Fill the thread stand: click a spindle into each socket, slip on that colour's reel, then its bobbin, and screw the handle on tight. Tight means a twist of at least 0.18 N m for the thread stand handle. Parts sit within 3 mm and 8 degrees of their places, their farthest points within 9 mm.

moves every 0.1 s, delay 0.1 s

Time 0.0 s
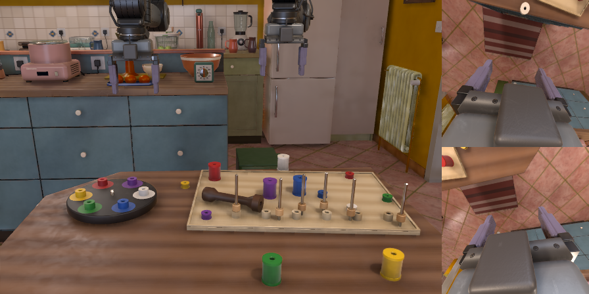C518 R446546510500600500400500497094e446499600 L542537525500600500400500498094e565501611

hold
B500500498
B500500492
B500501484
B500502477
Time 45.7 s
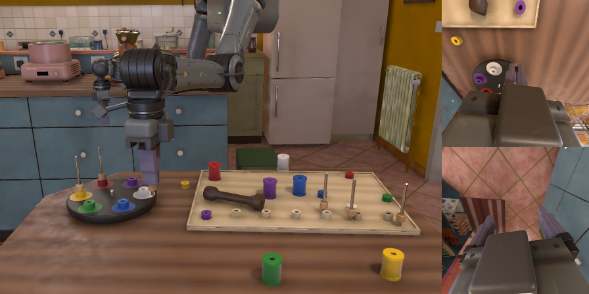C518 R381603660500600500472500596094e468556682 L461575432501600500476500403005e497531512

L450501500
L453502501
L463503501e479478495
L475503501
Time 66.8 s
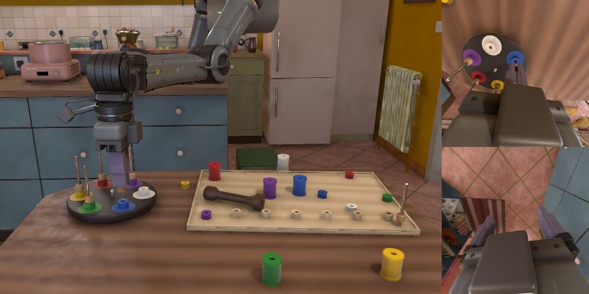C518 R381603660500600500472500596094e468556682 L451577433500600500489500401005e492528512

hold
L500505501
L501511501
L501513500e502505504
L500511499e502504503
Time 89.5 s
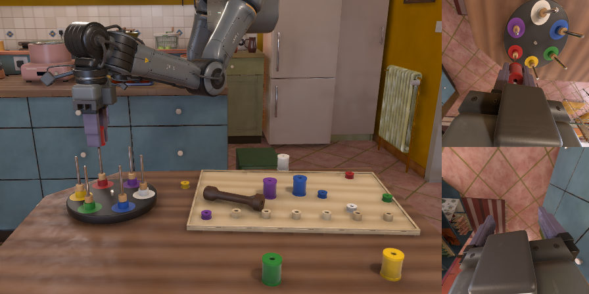C518 R381603660500600500472500596094e468556682 L433566461500600500489500401028e490539526

L500515499
L500523499
L500529500
L500528500
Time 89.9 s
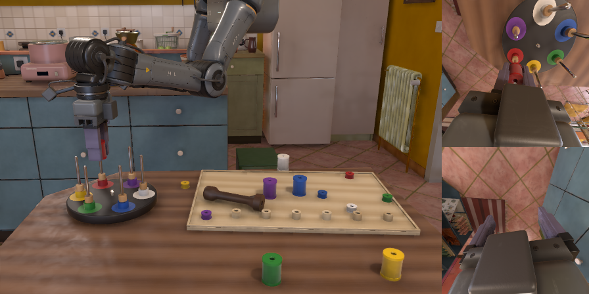C518 R381603660500600500472500596094e468556682 L433576461500600501489501401028e491540528

L500521500
L500511500
hold
hold
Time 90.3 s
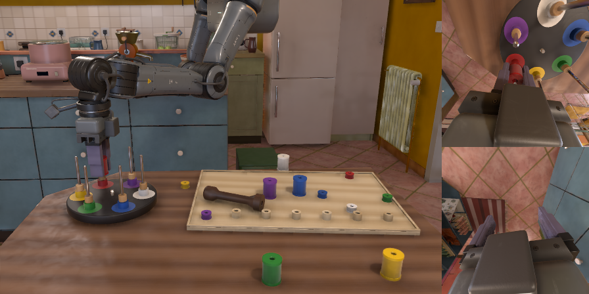C518 R381603660500600500472500596094e468556682 L433582461500600500489500401028e491541529

L500500500500500500516
hold
hold
hold
hold
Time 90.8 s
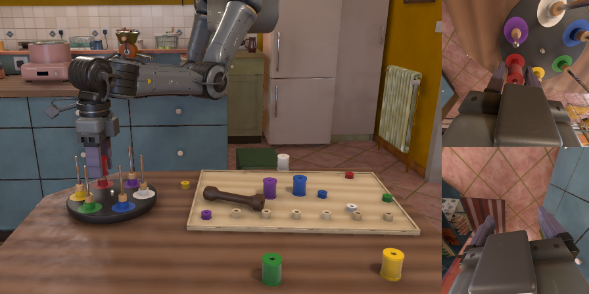C518 R381603660500600500472500596094e468556682 L433582461500600500489500401044e491541529

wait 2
L500488500
L500474500499500501500
L499461498495500504500
L502455497491500507500e504505505
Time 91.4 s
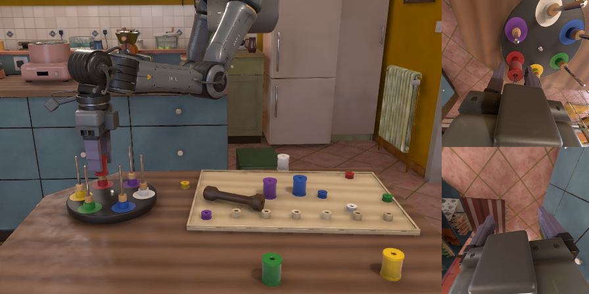C518 R381603660500600500472500596094e468556682 L433574461498600498489498401044e492541528

L520467496492499507500
L540485495494498505500
L551498494496497504500
L553505494497496504500
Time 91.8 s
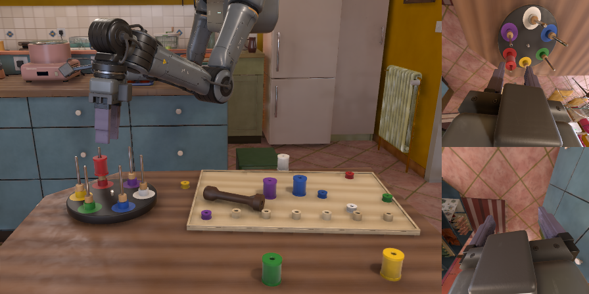C518 R380603660500600500472500596094e468556682 L441562459489599488491487401044e497546532

L553507495498496503500
L553507495499496502500
L553507494499495502500
L553507494500495502500
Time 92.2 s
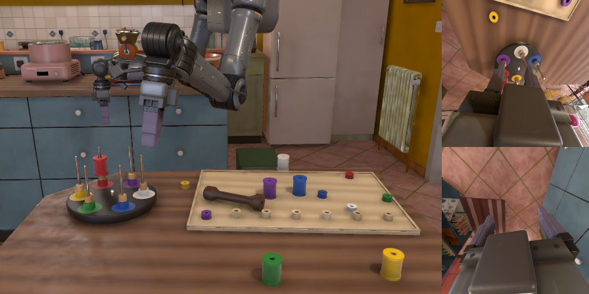C518 R381603660500600500472500596094e468556682 L465564457485597484498483401044e507552539

L553507495500496501500
L553508495501496501500
L553507495501496501500e502502504
L553507495501495502500
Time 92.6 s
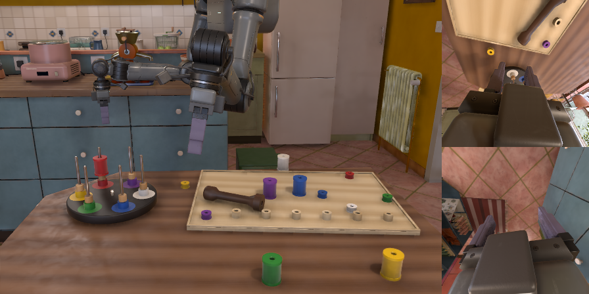C518 R381603660500600500472500596094e468556682 L489568454483597483505483402044e511554544

L553507495502495502500
L553507496503496501500
L550510496505497501500
L544515498508497501500
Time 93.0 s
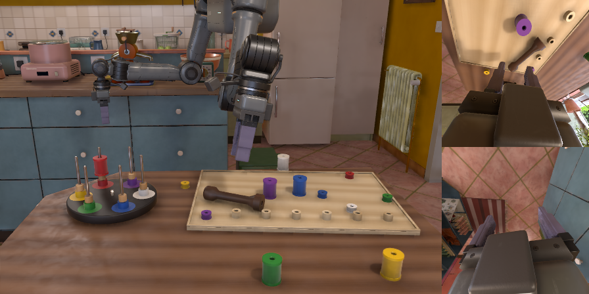C518 R381603660500600500472500596094e468556682 L515571451481597485513488402044e513554541

L529519499509498500500
L514520501508499500500
L504513501
L500505501
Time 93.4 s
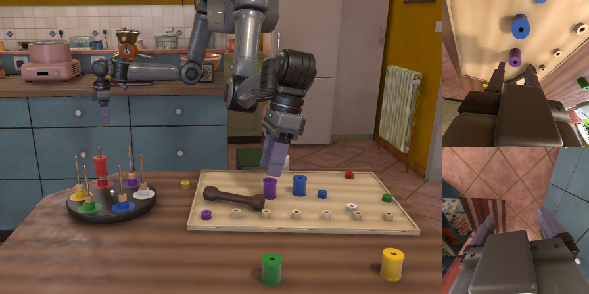C518 R381603660500600500472500596094e468556682 L526579451480598497515500401044e516553537

hold
hold
L500510499
L500520500501500500500
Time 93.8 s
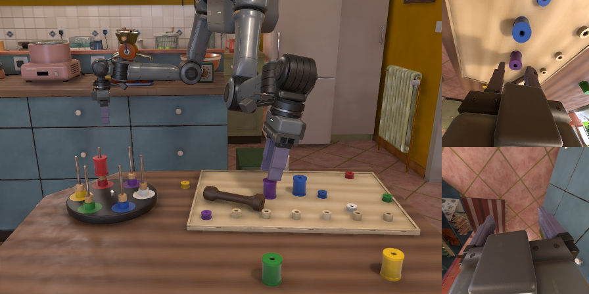C518 R381603660500600500472500596094e468556682 L526580451480598496515499401044e516553537

L500525501
L500523500500500500480
L500515500
L500507500
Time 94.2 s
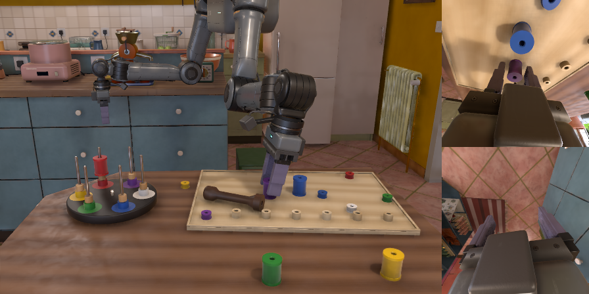C518 R381603660500600500472500596094e468556682 L526590451480598498515501401044e516554539

hold
hold
hold
L500501500500500499493
L500501500500500499504
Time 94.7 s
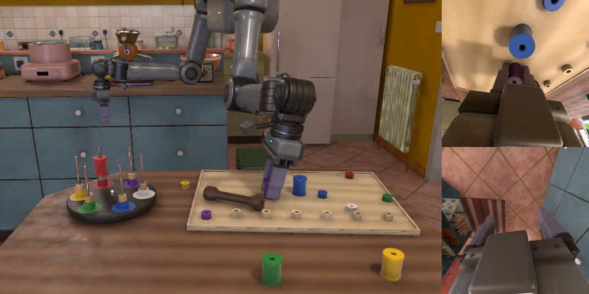C518 R381603660500600500472500596094e468556682 L526591451480598497515501401030e516554539

hold
hold
L497492500
L491482501
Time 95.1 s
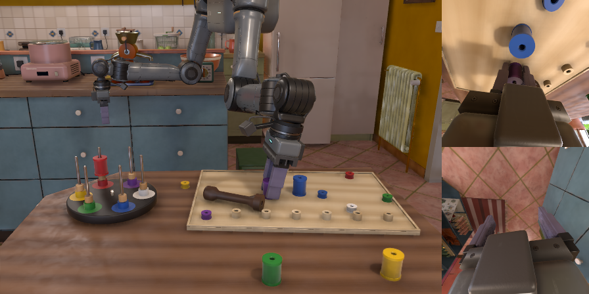C518 R381603660500600500472500596094e468556682 L526591451481598498515501401030e516554539

L478477502
L465477504
L457479506e487499505
L454482506500500501500
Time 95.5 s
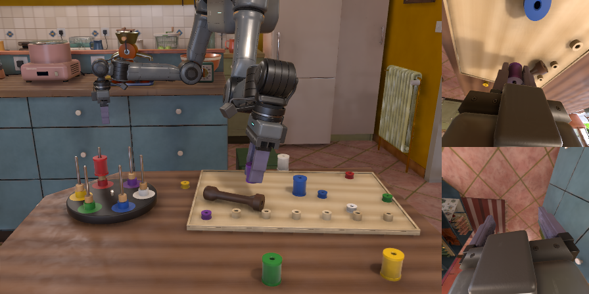C518 R381603660500600500472500596094e468556682 L512580453481598497515500401030e513554540

L453484505
L454485506499500501500
L453485506498500501500
L453484505497500501500
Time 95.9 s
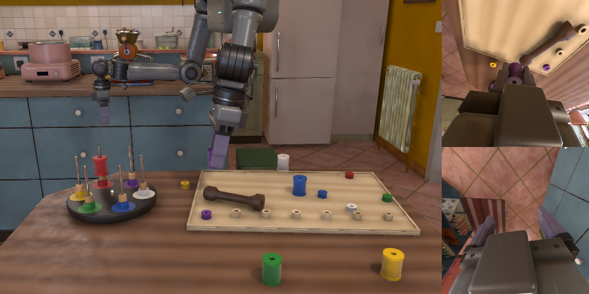C518 R381603660500600500472500596094e468556682 L491573456480598496515499401030e509553542

L453484505498500501500
L453484505498500502500
L453485505
L453486506499500501500
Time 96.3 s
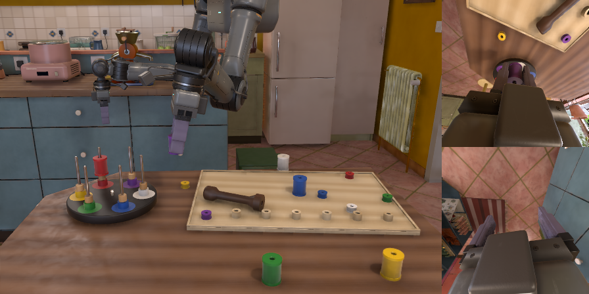C518 R381603660500600500472500596094e468556682 L473567458479597493515496401030e506552542

L454487506500500501500
L457490506501500501500
L467497505503500499500
L480504503504500498500
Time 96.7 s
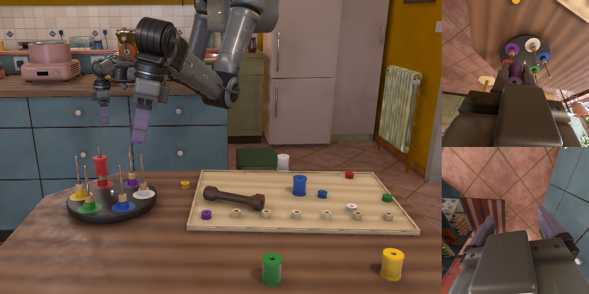C518 R381603660500600500472500596094e468556682 L452562461479598494516497401030e499549537

L491504502503500499500
hold
hold
hold
L500505500
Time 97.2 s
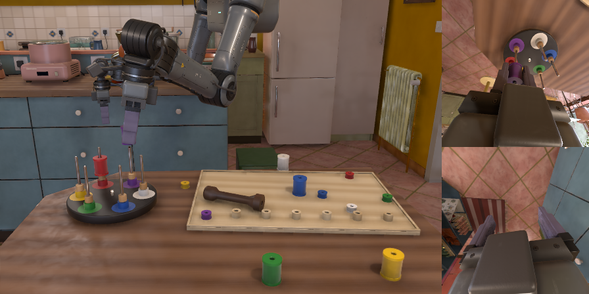C518 R381603660500600500472500596094e468556682 L450563462480598497516500401030e498548536

L500510500
L500513501
L500516500
L500523500
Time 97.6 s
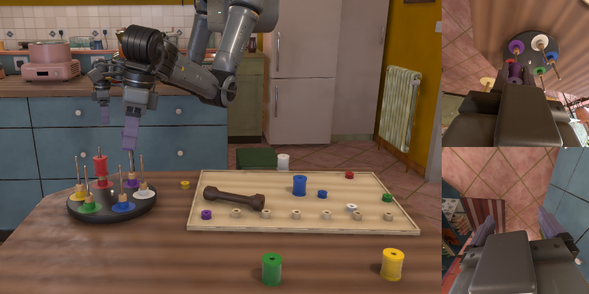C518 R381603660500600500472500596094e468556682 L450568462480598497516500401030e498549538

L500529500
L500527500
L500521500
L500511500
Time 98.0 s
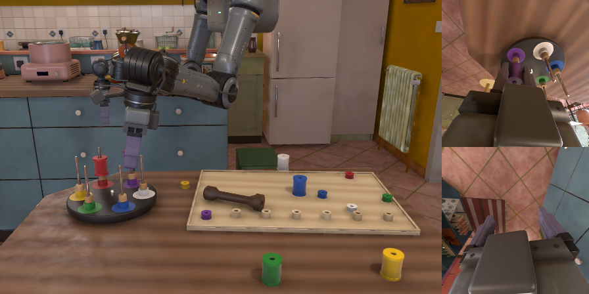C518 R381603660500600500472500596094e468556682 L450579462480598497516500401030e499550541

hold
hold
L500500500500500500514
hold
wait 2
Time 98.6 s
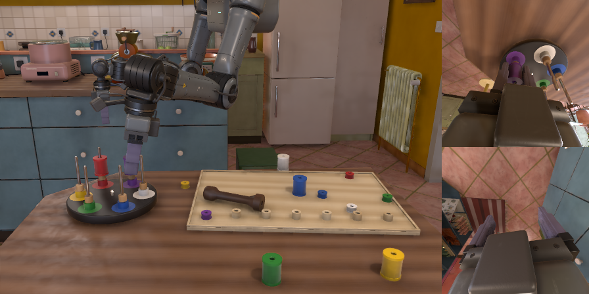C518 R381603660500600500472500596094e468556682 L450581462480598497516500401030e499551542

hold
hold
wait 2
L500488500
L500474499
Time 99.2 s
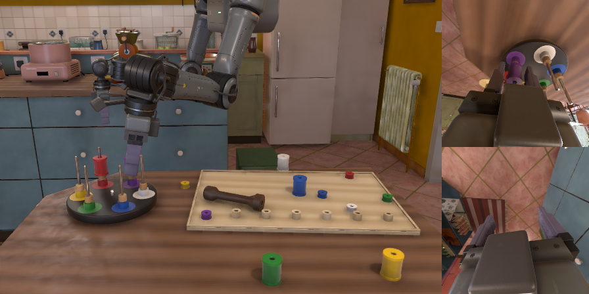C518 R381603660500600500472500596094e468556682 L450580462480598497516500401044e499550541

L501461497499500501500e495495491
L504455493497501501500e494494489
L515469483495505499500
L525486472494509497500
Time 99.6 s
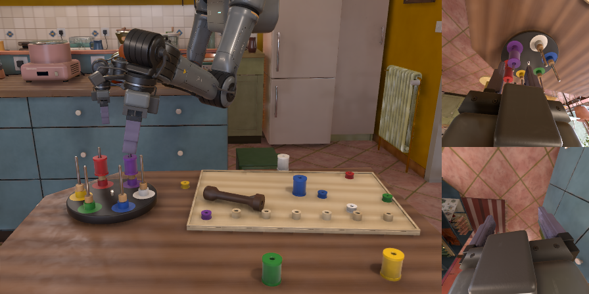C518 R381603660500600500472500596094e468556682 L451564460479598494514496401044e498548536

L527497470494511496500
L523501473493512495500
L522505475491514494500
L522505475490515494500
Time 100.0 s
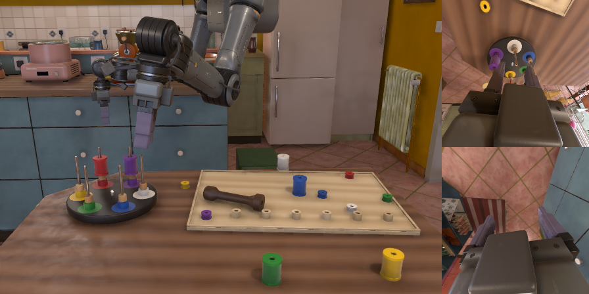C518 R381603660500600500472500596094e468556682 L461562448484598488499488401044e501547531

L523505475490514494500
L522504474490514494500
L522504474490515493500
L522505474491515492500
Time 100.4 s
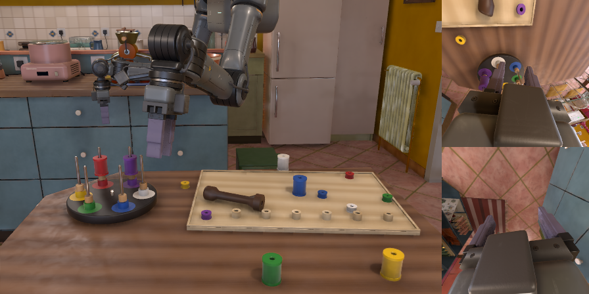C518 R381603660500600500472500596094e468556682 L471564437488596476475474407044e506547528

L523504474491514492500
L523504474491514492500
L522504474491514492500
L522504475491514491500
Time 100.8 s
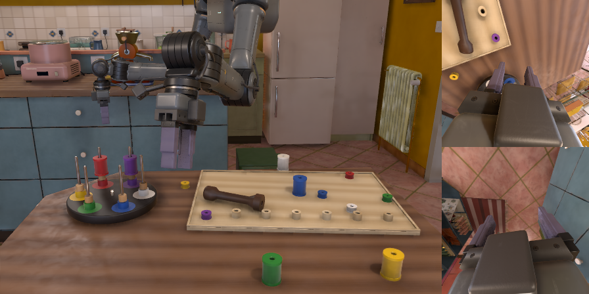C518 R381603660500600500472500596094e468556682 L481566425493593465451466419044e513546524

L522503475491514490500
L523504474492513490500
L523504474492513489500
L522503474492513489500
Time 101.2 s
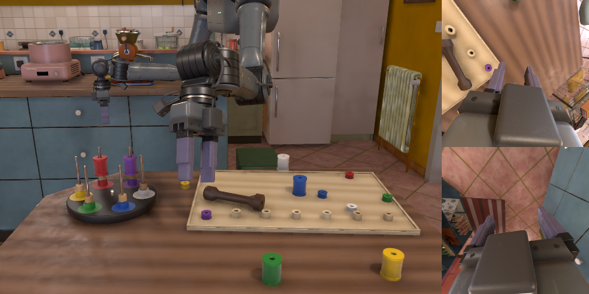C518 R381603660500600500472500596094e468556682 L492568412499588453428466439044e525543519

L522504475492513489500e527489487
L522504475492512488500
L523503475493512487500
L522503475493512487500
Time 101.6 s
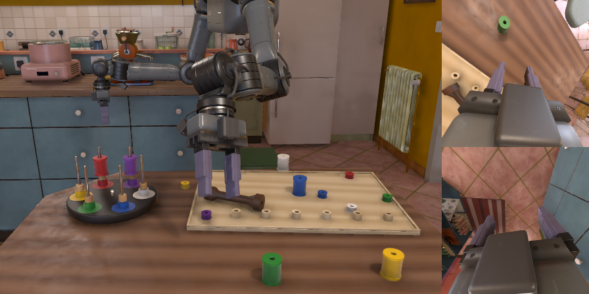C518 R381603660500600500472500596094e468556682 L502570400504581442413475458044e536537513

L522504475493512487500
L523505475494511487500
L524509472494510487500
L524514471495509488500
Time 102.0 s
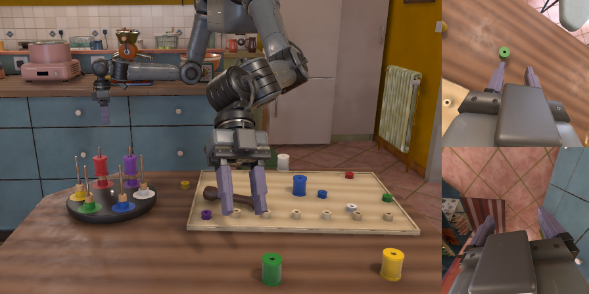C518 R381603660500600500472500596094e468556682 L511572389509574433403491476044e544529507

L519518479497506492500
L511518488498503496500
L505512496
L501505499
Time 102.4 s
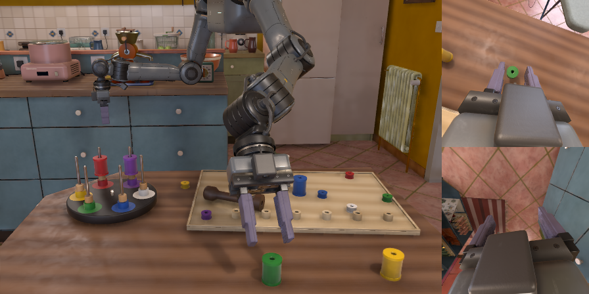C518 R381603660500600500472500596094e468556682 L519580381511570429401500485044e543525503

hold
hold
L500506501
L500514501
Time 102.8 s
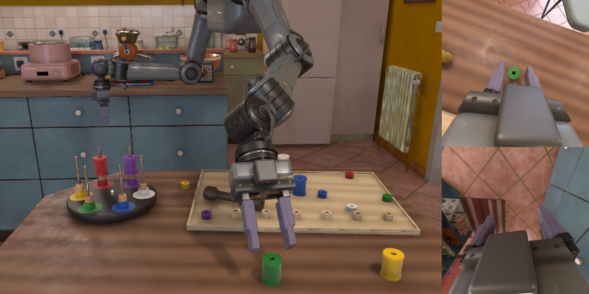C518 R381603660500600500472500596094e468556682 L519580380511569429401500484044e543525503

L500519501
L500518500500500500479
L499512500
L500505500
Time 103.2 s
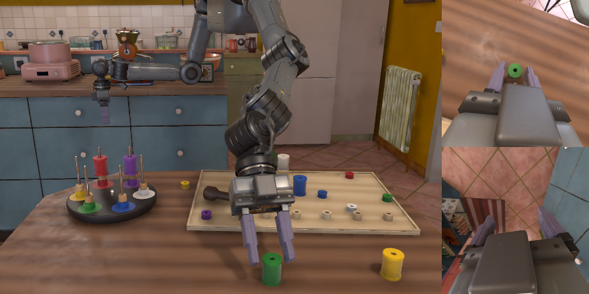C518 R381603660500600500472500596094e468556682 L519587381511570429401500484044e540525502

L500502500
hold
hold
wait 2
L498489502
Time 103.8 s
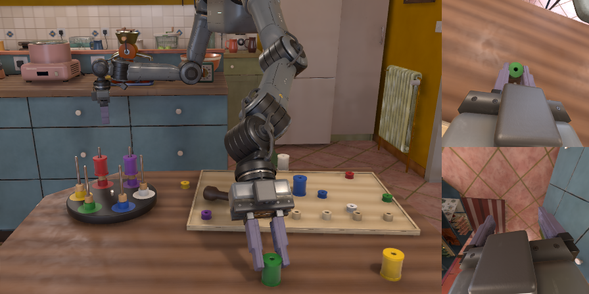C518 R381603660500600500472500596094e468556682 L519588380511569429401500484028e539525502

L493478505
L480472511500499500500
L468472519500497500500e505506506
L459477524500496500500e499506505
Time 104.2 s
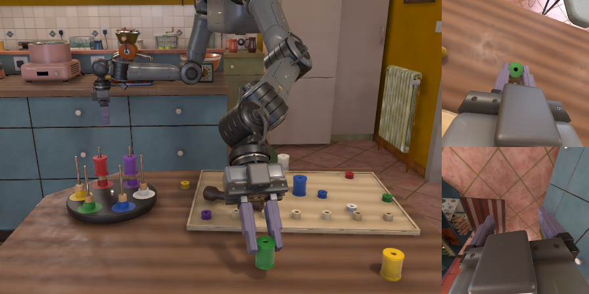C518 R381603660500600500472500596094e468556682 L513579384512569429401500483028e543528505

L456484526501496500500e492507504
L454487527501495500500e488506502
L454487527500495500500
L455487526500496500500
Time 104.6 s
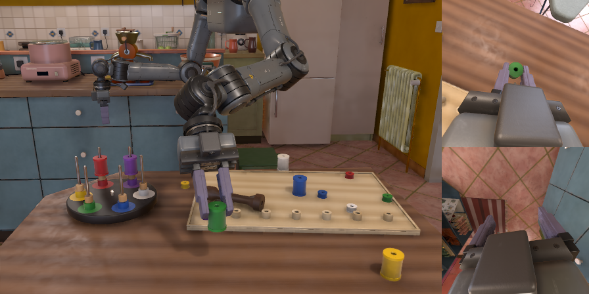C518 R381603660500600500472500596094e468556682 L493571396517570431403500476028e538530506

L455487527500496500500
L454487527500495500500
L454488526500495500500
L455487526500496500500
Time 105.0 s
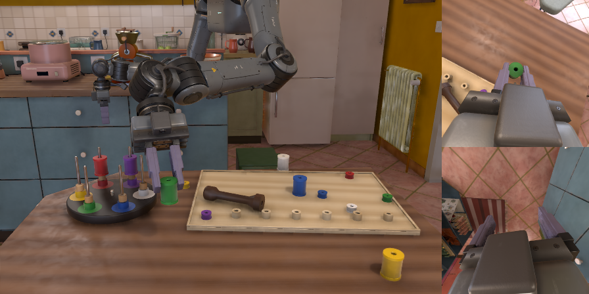C518 R381603660500600500472500596094e468556682 L473566409522570432405500470028e529529504

L455487527500496500500
L455487527500495500500
L455488527500495500500
L455489526500496500500
